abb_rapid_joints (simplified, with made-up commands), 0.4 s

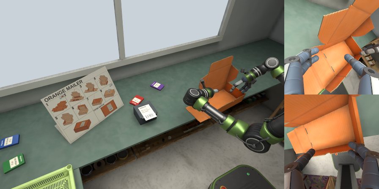R joints -8 2 110 50 -86 113, 505 -46 924, 15 24 -96, -12 -96 -26, 86, tips 0 -52 146, 12 50 147, -12 51 146. L joints 21 8 92 82 -110 50, 558 177 950, 49 -65 -58, -53 -75 40, 65, tips 0 42 145, 12 -40 147, -12 -41 146. Torso joints 656. Base. Camera 7 896 1685, 66 -31 -68, -43 -90 0
T_ROB_R: MoveAbsJ [-8.0,2.4,110.1,49.9,-86.4,112.8], v10, fine, tool0;
T_ROB_R: g_MoveTo 85.7;
T_ROB_R: Set_thumb [0.0,-52.2,146.0];
T_ROB_R: Set_index [11.5,50.5,146.8];
T_ROB_R: Set_middle [-11.5,50.7,146.5];
T_ROB_L: MoveAbsJ [20.9,7.9,91.8,82.1,-110.0,50.2], v10, fine, tool0;
T_ROB_L: g_MoveTo 65.2;
T_ROB_L: Set_thumb [0.0,41.8,145.3];
T_ROB_L: Set_index [11.5,-40.5,146.7];
T_ROB_L: Set_middle [-11.5,-40.5,146.4];
Set_torso [656.0];
Set_base [0.0,0.0,0.0];

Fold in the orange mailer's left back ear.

T_ROB_R: MoveAbsJ [-16.8,2.6,96.3,33.7,-70.6,90.7], v300, fine, tool0;
T_ROB_R: g_MoveTo 85.8;
T_ROB_R: Set_thumb [0.0,-52.5,145.9];
T_ROB_R: Set_index [11.5,50.8,146.8];
T_ROB_R: Set_middle [-11.5,50.4,147.1];
T_ROB_L: MoveAbsJ [20.8,18.4,64.0,80.1,-104.9,32.8], v300, fine, tool0;
T_ROB_L: g_MoveTo 65.6;
T_ROB_L: Set_thumb [0.0,42.1,145.3];
T_ROB_L: Set_index [11.5,-40.6,146.2];
T_ROB_L: Set_middle [-11.5,-40.9,146.4];
